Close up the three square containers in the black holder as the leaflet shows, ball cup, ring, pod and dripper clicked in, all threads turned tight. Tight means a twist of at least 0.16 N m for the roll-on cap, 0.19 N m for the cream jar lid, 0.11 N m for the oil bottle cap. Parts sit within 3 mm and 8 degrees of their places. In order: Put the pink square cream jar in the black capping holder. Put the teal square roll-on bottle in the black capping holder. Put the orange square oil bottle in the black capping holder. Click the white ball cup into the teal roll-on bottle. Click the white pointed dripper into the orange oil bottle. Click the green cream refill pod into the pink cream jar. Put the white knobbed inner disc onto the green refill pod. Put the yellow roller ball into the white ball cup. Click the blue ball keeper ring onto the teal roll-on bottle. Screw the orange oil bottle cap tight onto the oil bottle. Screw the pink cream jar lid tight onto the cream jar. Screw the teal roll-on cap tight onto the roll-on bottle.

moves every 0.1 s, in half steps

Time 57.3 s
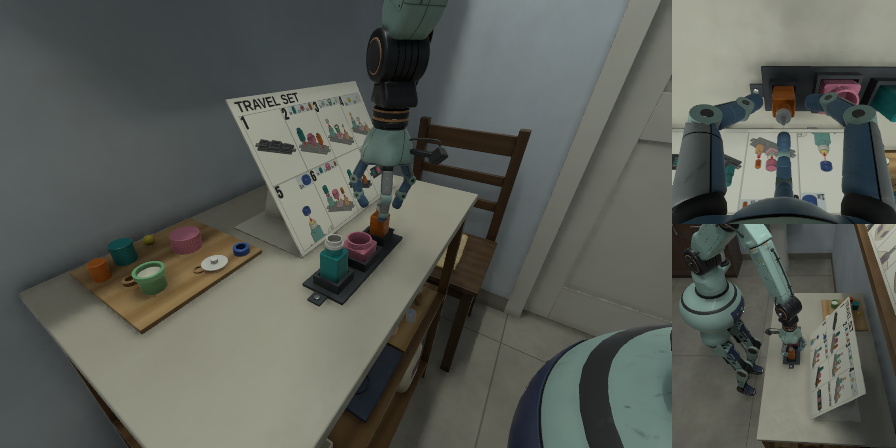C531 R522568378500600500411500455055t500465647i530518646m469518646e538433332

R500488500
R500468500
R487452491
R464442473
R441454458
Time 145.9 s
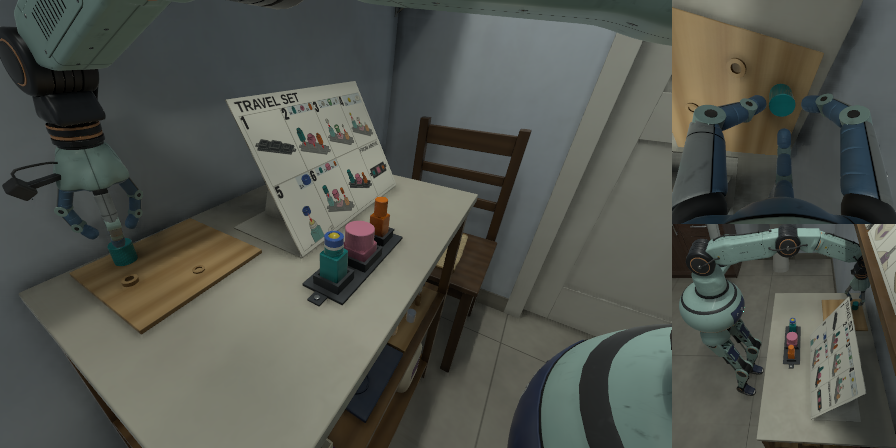C531 R407571356494600503433493574046t500469646i527516646m473516647e483483314

R500514500
R500528500
R500534500
R500532500
R500518500
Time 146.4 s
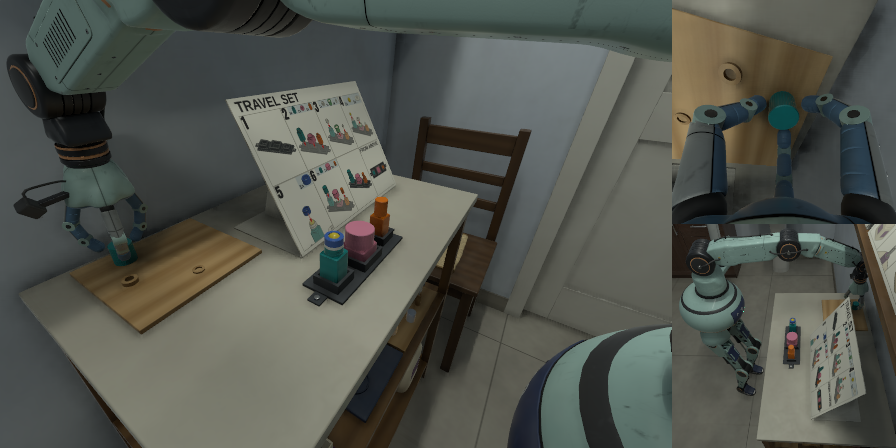C531 R407578356494600503433494574046t500469646i527516646m473516647e483487314

R500506500
hold
hold
Rt500505500i496498500m505497500
hold
Rt500505500i496498500m505497500
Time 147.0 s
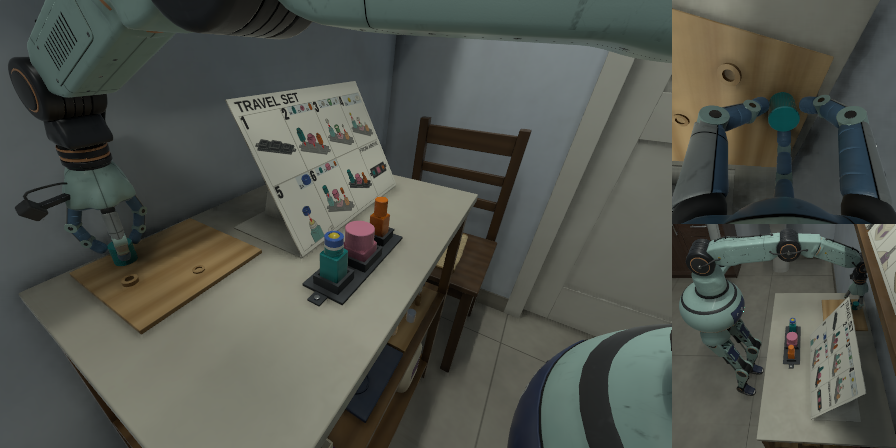C531 R407578356494600503433493574040t500472646i524514646m477514647e483488314

Rt500505500i496498500m505497500
Rt500505500i497498500m505497500
Rt500502500i496498500m502498499
Rt500503499i496497499m505497498
Rt500509496i489493495m512493494
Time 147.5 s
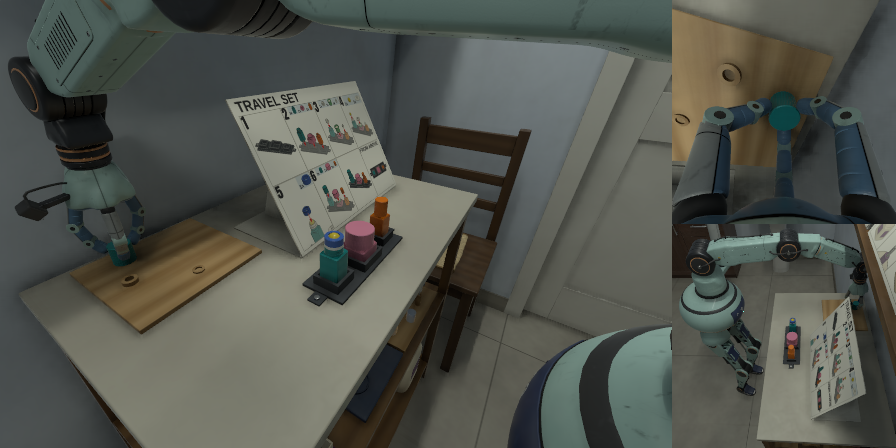C531 R407578356494600503433493574032t500476647i521513647m480512647e483488314

Rt500515493i483490491m519489490
Rt500513494i485491492m517490491
R503490499500498500500t500510496i488493494m513492494
R507470499501494498500
R530458496501474498500
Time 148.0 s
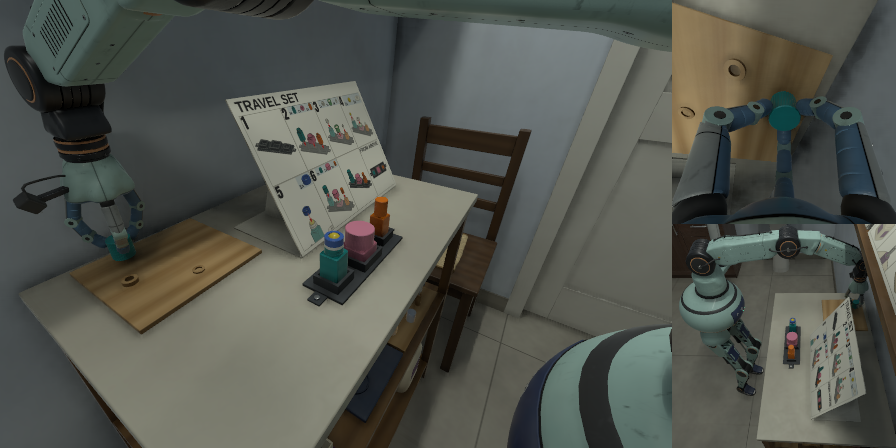C531 R408574356494600503430493571031t500477646i520512646m481511646e483484314

R565462490502444496500
R591466489505422496500t500511496i487492494m514492493
R604468486505412496500t500512495i485491493m516491492
R606470486504410493500t500514494i483490492m518490491
R604472485502408492500i483489491m518489490
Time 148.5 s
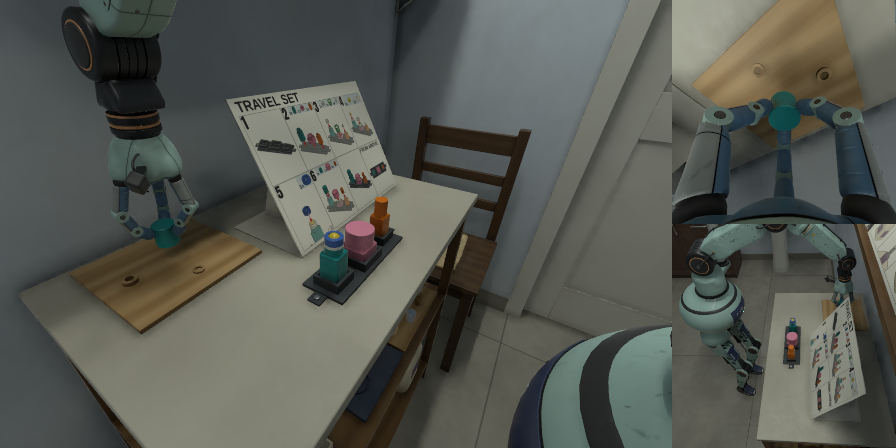C531 R430566353494600503401494512030t500477646i520512646m481511646e494453314

R605474487502408492500
R605474487501408494500
R606472486501408494500
R604472486501410494500
R604474486501410494500
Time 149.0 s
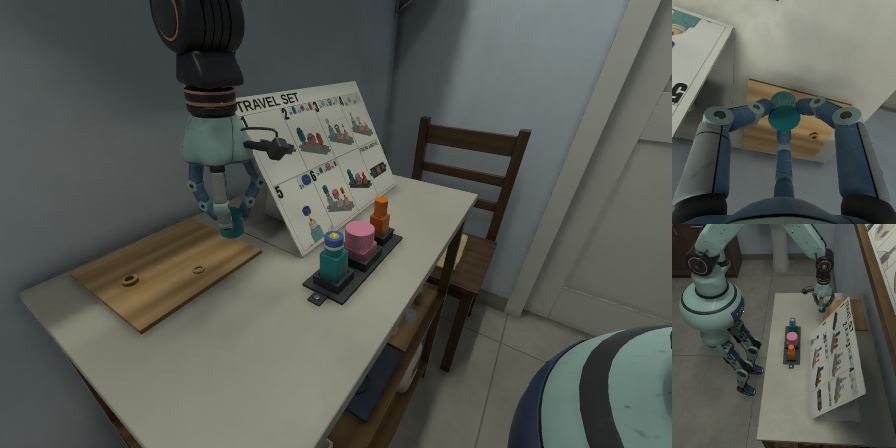C531 R462558350497600502432499426030t500477646i520512646m481511646e510433312

R601474487501410494500
R604472486500408496500
R604472486500408496500
R601474487500410496500
R601476487500410496500
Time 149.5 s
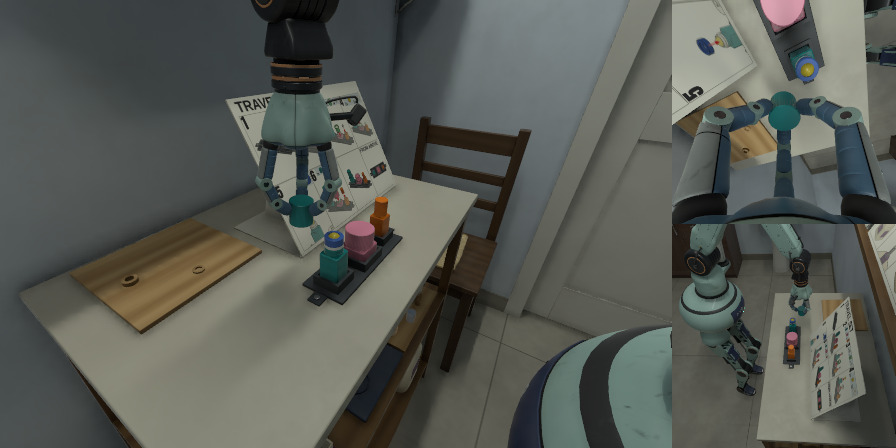C531 R490551346498600500511501401030t500477646i520512646m481511646e526420307

R583490491500428496500
R551516494500456496500
R520526497499480497500
R504514500t500513495i485491493m515491493
Rt500510496i488493495m512493495
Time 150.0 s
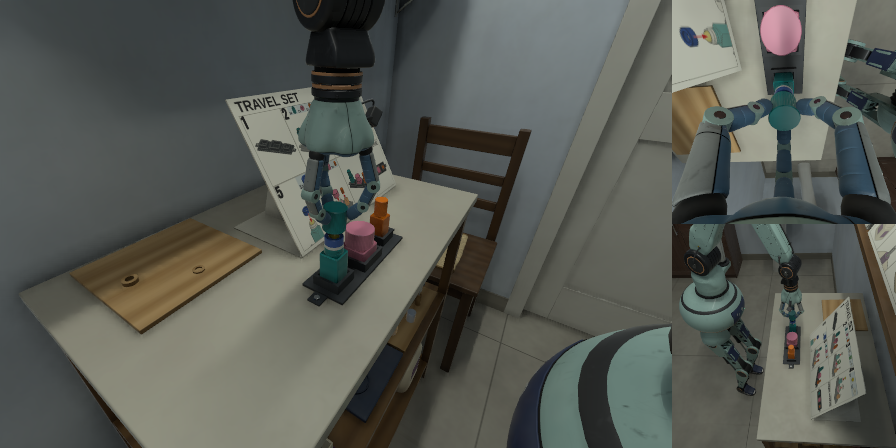C531 R500553345500600500540500408030t500477646i521512646m481511646e531418307

hold
hold
R498512499i488492494
R499524497
R501530498
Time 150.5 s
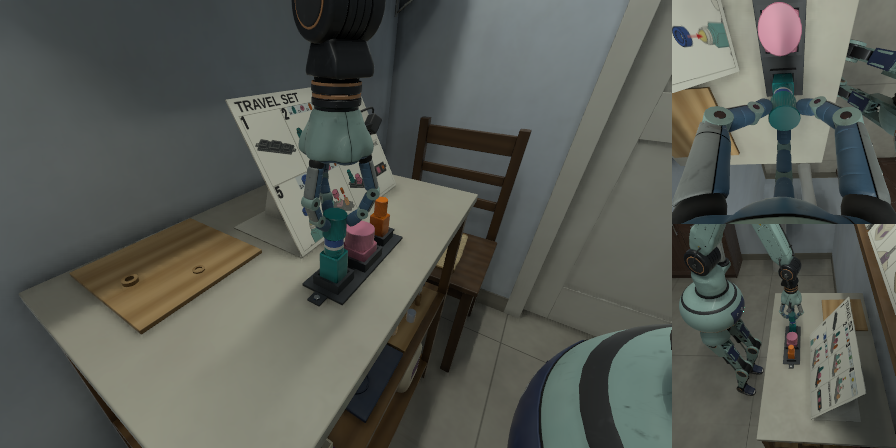C531 R500556344500600500540500408031t500477646i520512646m481511646e530419308

R500532500
R499532502
R499526502
R501514503
R502506501
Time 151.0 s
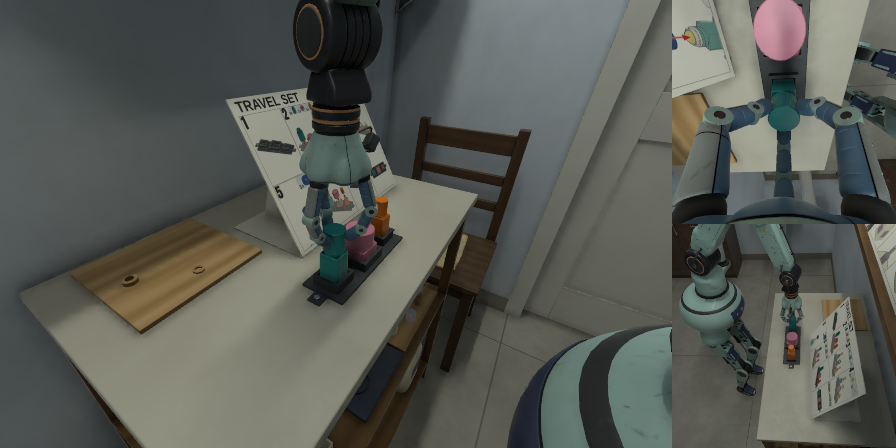C531 R500562345500600500540500408030t500476646i520512645m481511646e526423313

Rt500512495m514492493
Rt500513494i486491493m516491492
Rt500515493i484490492m517490491
Ri484489492m518490491
R500502500500520500500
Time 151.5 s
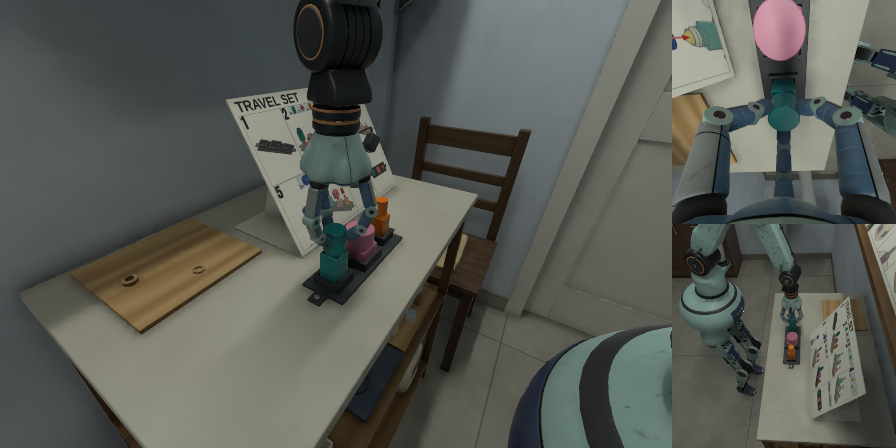C531 R500562345500600500538500408030t500477646i520512645m481511646e526423313

R500502500500560500500
R500504500500590500500
R500504500500600500500
R500504500500604500500
R500504500500604500500
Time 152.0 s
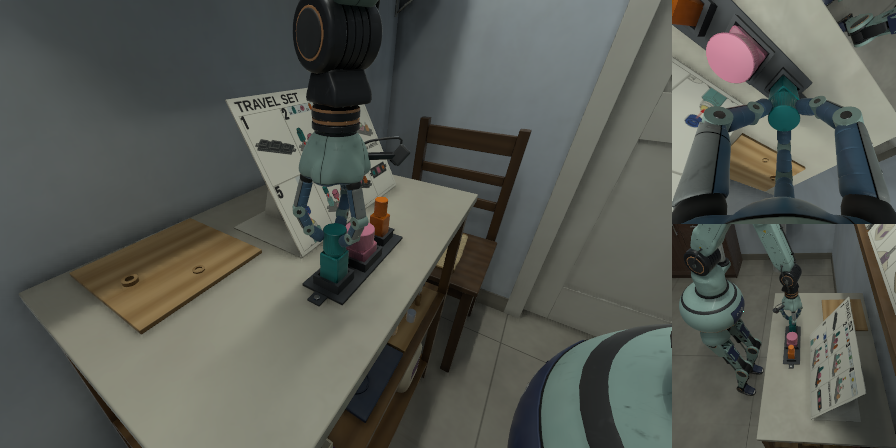C531 R500563345500600500464500407030t500477646i520511645m481511646e526423313

R500504500500602500500
R500504500500604500500
R500504500500606500500
R500504500499602502500
R500504500499604502500
